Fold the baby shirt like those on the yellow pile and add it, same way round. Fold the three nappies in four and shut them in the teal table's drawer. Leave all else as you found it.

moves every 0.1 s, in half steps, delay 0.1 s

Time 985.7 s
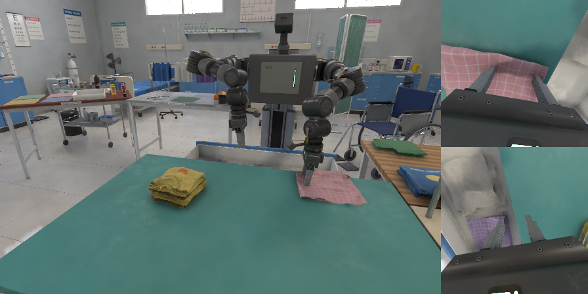C522 R523602507511599489473492404044e474515555 L584623469493600502522499598079e630532507

L461500509501504502500
L460500507501504502500
L460500507499504503500
L463500508499504503500
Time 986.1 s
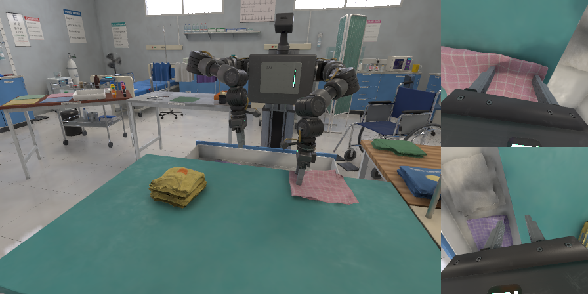C522 R523602507511599489473492404044e474515555 L577623470492600503525499597079e625532508

L467500507499504503500
L470500506501504502500
L474500505501504502500
L480500504
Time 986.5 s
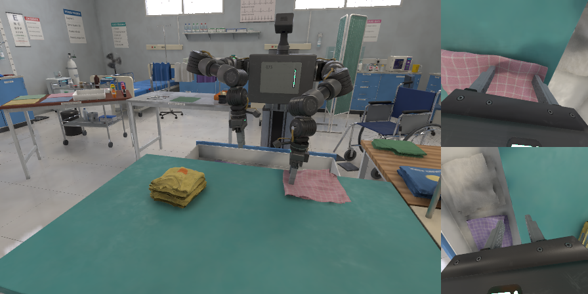C522 R524602507511599489473492404044e474515555 L571623472491600503527500596079e619533510

L489502504
hold
hold
hold
